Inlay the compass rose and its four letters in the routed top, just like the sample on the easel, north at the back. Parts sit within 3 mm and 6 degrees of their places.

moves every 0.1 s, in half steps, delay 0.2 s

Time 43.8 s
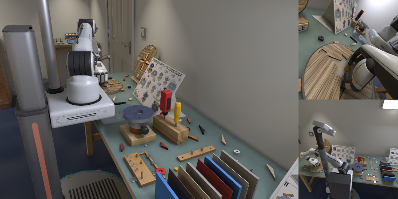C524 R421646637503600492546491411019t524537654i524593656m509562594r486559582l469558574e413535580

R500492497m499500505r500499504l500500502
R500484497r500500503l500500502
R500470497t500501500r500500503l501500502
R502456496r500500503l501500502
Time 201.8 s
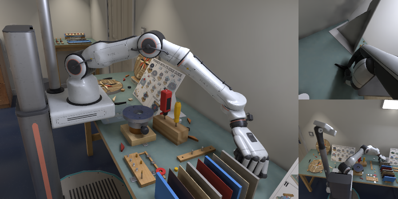C524 R603648413486598483544491411000t524550654i526580657m509562597r486558586l469557578e507535475

R496468501m500500498l501501499
R495454503500498500500l501500499
R492444506
R488428514500498500500
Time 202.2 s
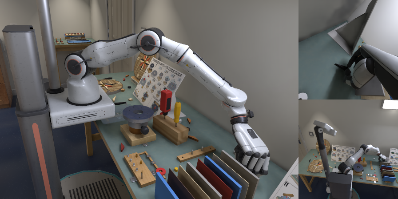C524 R603643413486598483545491411000t524551655i526580657m510563595r485559584l469558577e506532475

R480414524500496500500
R470402538501494502500
R460396550501492502500
R449400563501490502500
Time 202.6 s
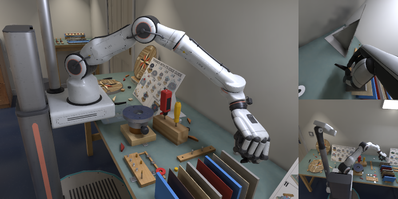C524 R600627417487598483547491412000t524551655i526580657m510563594r485559584l469558576e501521478

R442408570500488503500
R437418578500486503500
R433426586501486502500
R428434589502486503500
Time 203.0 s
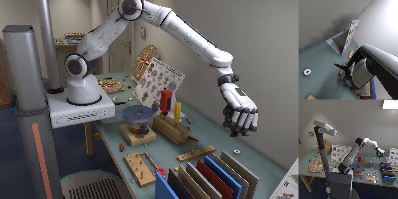C524 R589607431489597481554490417000t524551655i526580657m510563594r485559584l469558576e486501485

R425442592502484503500
R424452594502484503500
R424456597502484503500
R422464598502484503500
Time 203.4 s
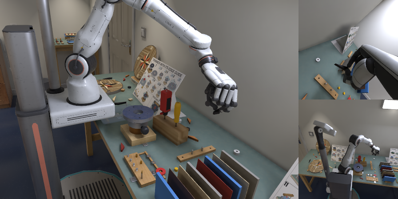C524 R574593450491597479564490424000t524551655i526580657m510563594r485559584l469558576e467486493

R421472599502482503500
R421480599502482503500
R422484601502482503500t501502499i501496497r500501499
R420490602502484503500
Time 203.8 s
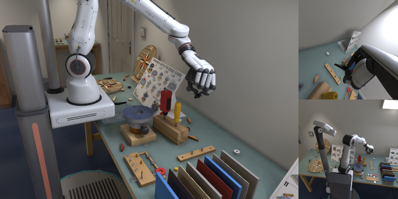C524 R558586471494597478573489433000t524551655i526580657m510563594r485559584l469558576e445479498

R420494602502484503500
R420498602502482503500
R420500602502482503500
R419502601503482505500
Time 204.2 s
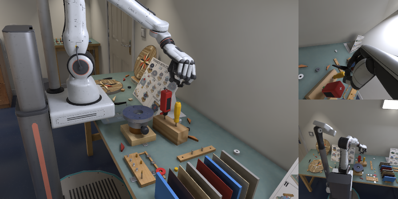C524 R541584492497597477581488443000t525550655i526579656m510563594r486559584l469558576e427476498

R420502602503482505500t500503499i500498500
R422502601503482505500i500499500
R422502601503482505500
R422500601503482505500i501498500
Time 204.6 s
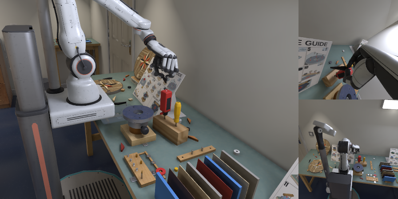C524 R524584514501597476588488454000t525552654i526578656m510563594r486559584l469558576e415477492

R422500601503482505500
R420502602502482503500t500502500i500498500
R420502602502482503500
R435502585503484505500t499503501i499498501m499499512r500498510l501498509
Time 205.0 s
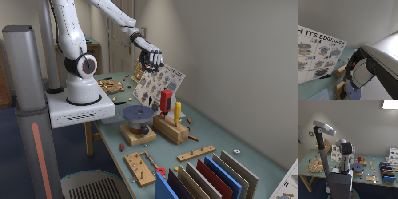C524 R507584536504597476593488467000t525553654i527576656m510563594r486559584l469558576e415478485

R468500542t499504501i500498501
hold
R502500499t500501499m500501502l500500501
Rt501502498i501496498m500501497r500500498l500500497
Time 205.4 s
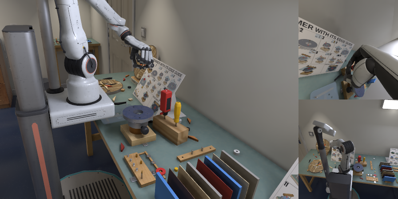C524 R496584549506597477596489475000t524557655i526575657m509561604r486557593l470556584e420478485

R500500500500500500500m500500496r500500496
Rm500500495r500500496l501501496
Rt500502499m500500496r500501496l501501497
R500494497m500501496r500501497l501501497
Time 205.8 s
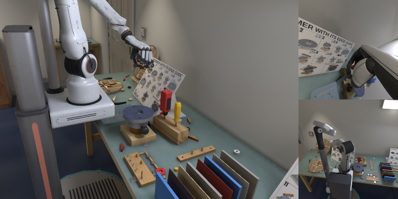C524 R496585549505597478596489475000t525557654i527574657m509562602r486557590l469556582e420478485

R500486497r500501498l500500498
R511482492502500503500l500500499
R527482483503500508500i500498499r500501499
R547486470506502513500t500502499
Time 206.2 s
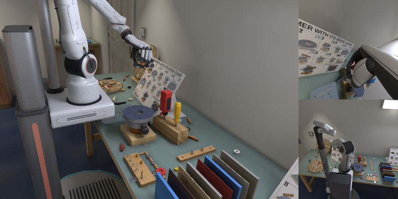C524 R496583549504597478596490475000t525557654i527574657m509563597r486558587l470557578e419478484

R563494458509502516500
R572498450509502520500t500501499
R575500443510502522500i500499499
R577500439512502521500
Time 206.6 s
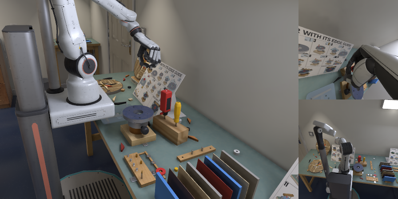C524 R507581543493598483596502474000t524556654i527574657m509563597r486559586l469557578e415478484

R577500432512500521500
R574500428512500524500
R576500417513502525500
R578500406514504527500
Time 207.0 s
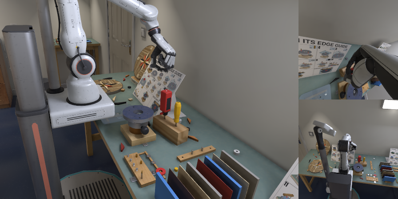C524 R522581530475596492594523474000t524556654i527574656m509563597r486559586l469557578e418477493

R573502398513504530500
R568504391515502531500
R560504387515502531500
R554506382515502531500
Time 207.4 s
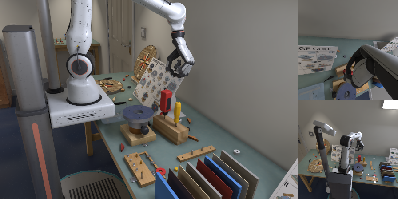C524 R537581511453588503585546476000t524556654i527574656m509563597r486559586l469557578e437477500

R543514384513500530500
R534524391512500528500
R524534405510500525500
R517542420507500520500
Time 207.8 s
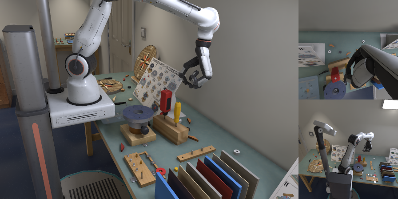C524 R548582486434574513572567482000t524556654i527574656m509563597r486559586l469557578e463485493

R509544443505500514500
R502542462502500510500
R500536478
R500524493
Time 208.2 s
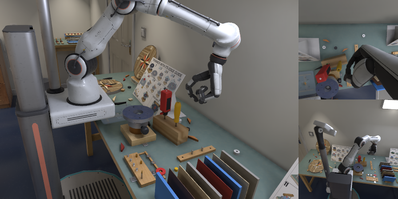C524 R551591471424563518562578486000t524556654i527574656m509563597r486559586l469557578e480496484

R497512500500500500500
hold
R498498501499500498500
hold
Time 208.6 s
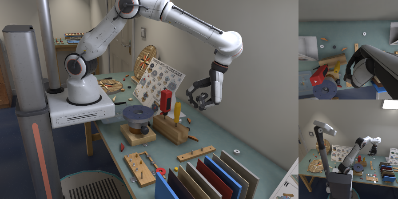C524 R551596469423561518560579487000t524556654i527574656m509563597r486559586l469557578e484500482

hold
hold
Rt501502500i500500501
Rt518510501i498514508m500498510r500499502
Rt547528496i496563515m498513553r499497527l501498509
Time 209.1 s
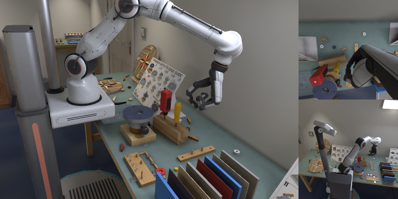C524 R551595469423562518560579486000t524556654i527574656m509563597r486559586l469557578e484499482

Rt559548481i501604497m495576579r495531574l497507545
Rt544560464i509597478m495641542r489606572l484556568
Rt510561456i511555473m500633489r490645516l467607535
Rt493542466i510520484m502572467r495607474l478600497
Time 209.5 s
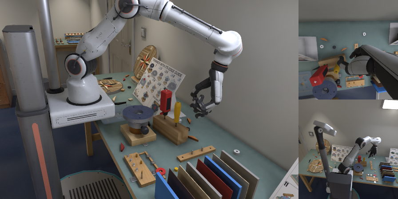C524 R551595469423562518560579486022t583594645i525664667m506610675r483571648l473559613e484499482

Rt491520481i506505495r500536480l493545484
Rt492503501i504495504m500487510r500505495l499512491
Rt492489516i503484514m500416532r502457525l502488508
Rt484478524i504472521m501357493r507384514l513433515
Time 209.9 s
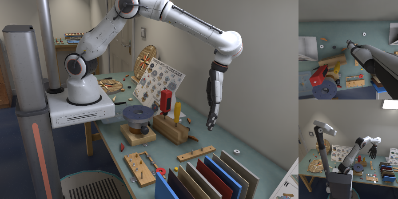C524 R551595469423562518560579487039t584646603i537698645m506714649r475700645l441663632e484499482

Rt473471522i503474517m502374431r510362454l525392479
Rt474479514i502482510m501439416r507412416l521414437
Rt481492502i500486506r503475436l517467435
Rt492496501
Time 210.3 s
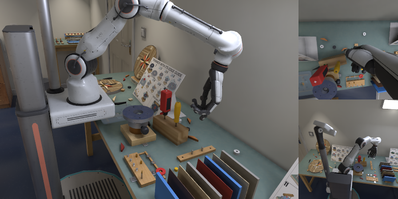C524 R551595469423562518560579486000t558619632i541667667m508559619r485559629l459565627e484500482

Rt499496501m500500495r500501492l501502492
Rl500501498
R497492500t500498501
R497486500
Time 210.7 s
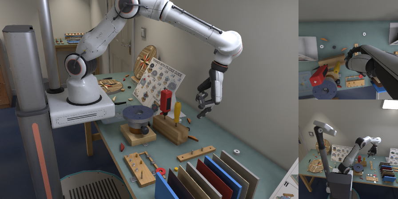C524 R551595469423562518560579486000t547612634i541657672m508557591r486553585l469553578e484499482

R497492500
R497508500
R497536502
R497562502
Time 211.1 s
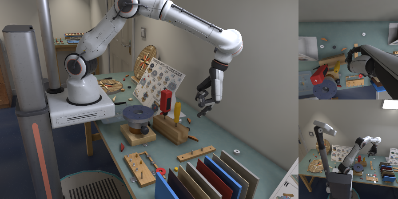C524 R551594469424562518560578486000t546611634i541657672m508557590r486553584l469553577e483499482

R497582502
R497586500
R497576500
R497560500
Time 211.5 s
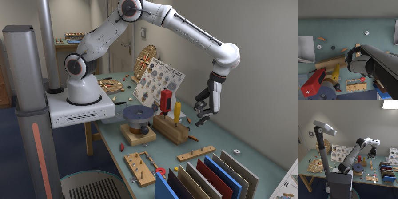C524 R551609469423561518560579487000t546611634i541657672m508557590r486553584l469553577e487502481

R497546502
R498534501
R498522501
R497512500
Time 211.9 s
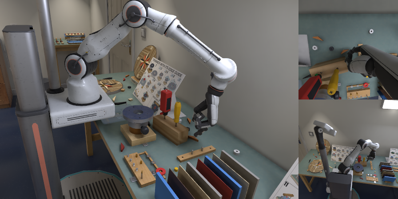C524 R551621469423561518560579487000t546611634i541657672m508557590r486553584l469553577e491507480

hold
hold
R498498501
R497506502
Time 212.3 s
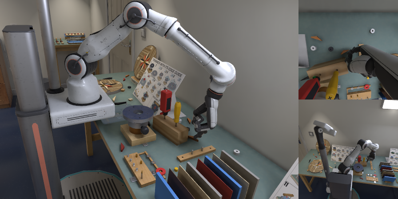C524 R551624469423562518560579487000t546611634i541657672m508557590r486553584l469553577e492508480

R496512501
R496514501
R497512500
R498508501
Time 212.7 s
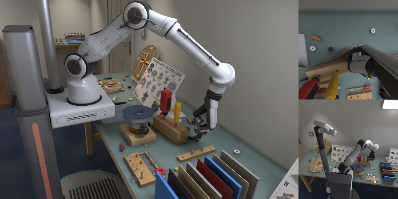C524 R551626469423562518560579486000t546611634i541657672m508557590r486553584l469553577e492509480

R500504503
R505500511
R511498519
R514498524
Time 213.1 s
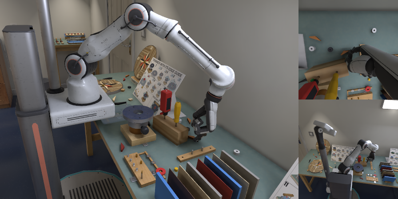C524 R551628469423562518560579486000t546611634i541657672m508557590r486553584l469553577e493510480

R514498524
R514498524
R513498522
R514498524
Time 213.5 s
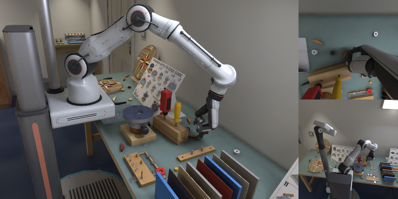C524 R555628474423562518560579486000t546611634i541657672m508557590r486553584l469553577e495511482

R513498522
R508498514
R501496504
R494494495
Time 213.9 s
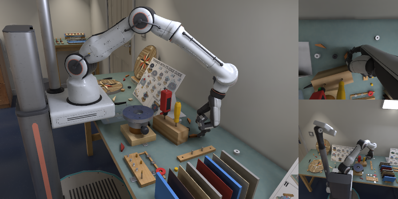C524 R559628479423562517560579486000t546611634i541657672m508557590r486553584l469553577e497513484

R490488490
R491478491
R495470496500500497500
R500476497498498494500
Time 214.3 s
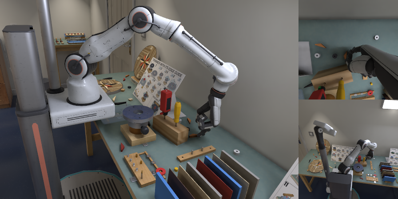C524 R558626478423562518560579486000t546611634i541657672m508557590r486553584l469553577e496513483

R502488496494498492500
hold
hold
hold
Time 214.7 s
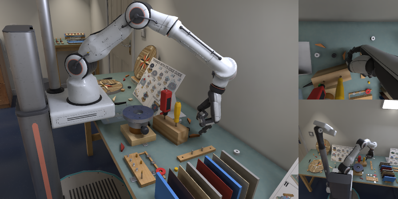C524 R558623477426565516564576485000t546611634i541657672m508557590r486553584l469553577e493509484

R497492500
R497484502
R494480512502502496500
R488480528504504495500
R481486545505506494500
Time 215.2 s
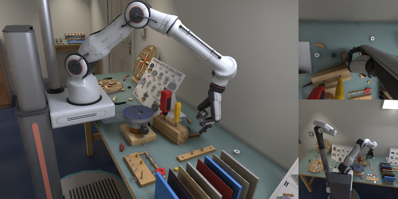C524 R558621477426565516564576485000t546611634i541657672m508557590r486553584l469553577e493508484

R475492562506506491500
R467496579506508488500
R464496588508510487500
R464498591508512487500
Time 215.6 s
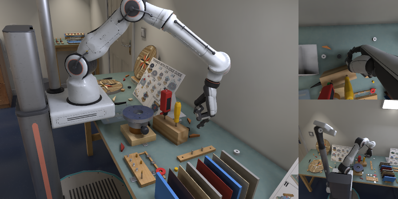C524 R555619486430568521567573486000t546611634i541657672m508557590r486553584l469553577e487502487

R465502590510512486500
R467510579509510489500
R473520563509510491500
R482530544505508494500
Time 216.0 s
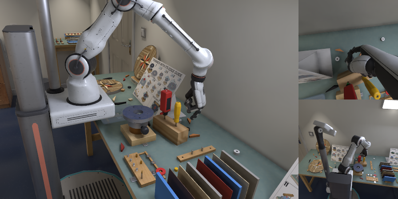C524 R548620506439573530572567484000t546611634i541657672m508557590r486553584l469553577e477493494

R490532527504504495500
R494526512
R497516502
hold
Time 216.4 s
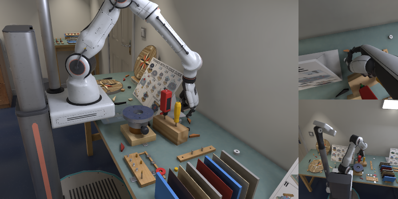C524 R545626517444575535575564483000t546611634i541657672m508557590r486553584l469553577e475491496

R497502500
hold
hold
R497504500500502500500
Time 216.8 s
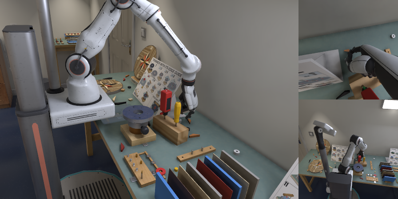C524 R544628517444575536575564484000t546611634i541657672m508557590r486553584l469553577e476492496

R497512500
R497514500
R497512500
R497508500
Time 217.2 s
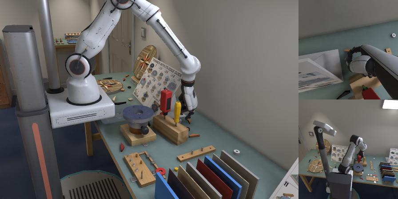C524 R544629517444575536575564483000t546611634i541657672m508557590r486553584l469553577e476492496

R500504500
R509500499
R518500495
R524500493
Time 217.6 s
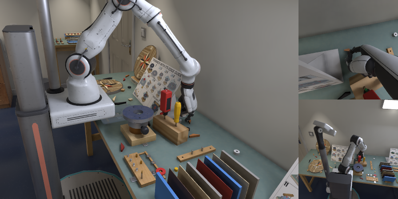C524 R544632518444575536575564483000t546611634i541657672m508557590r486553584l469553577e478493496

R525498494
R527496496
R524498496
R523498494
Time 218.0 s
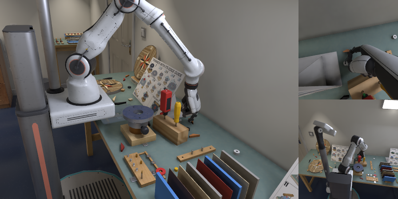C524 R549632516444575536575564483000t546611634i541657672m508557590r486553584l469553577e481495496

R524498493
R524498496
R524498496
R525498494
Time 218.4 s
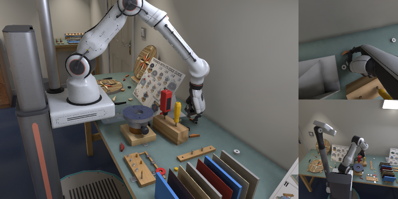C524 R555632515444575536575564483000t546611634i541657672m508557590r486553584l469553577e484498495

R523498494
R512498496
hold
R491494501
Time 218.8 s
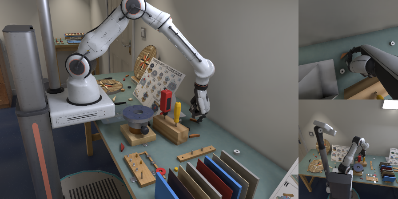C524 R561632514444574536575564483000t546611634i541657672m508557590r486553584l469553577e487501495

R488488504
R490478502
R496472501
R499478498
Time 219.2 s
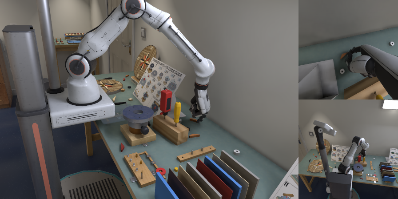C524 R560631514444575537575564483000t546611634i541657672m508557590r486553584l469553577e486500495

R498492501500500500500
hold
hold
R497490500
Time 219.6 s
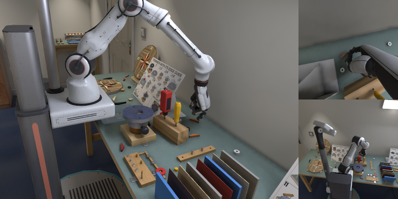C524 R560627515445575536575564483000t546611634i541657672m508557590r486553584l469553577e484498495

R499480498
R499466498
R497454500
R497446500
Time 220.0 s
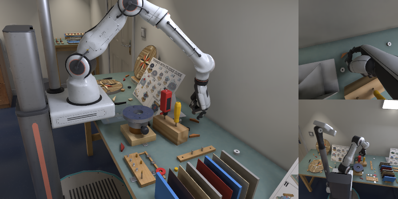C524 R560625515445575536575564483000t546611634i541657672m508557590r486553584l469553577e484498495

R497448500
R500460500
R498476501
R497490500
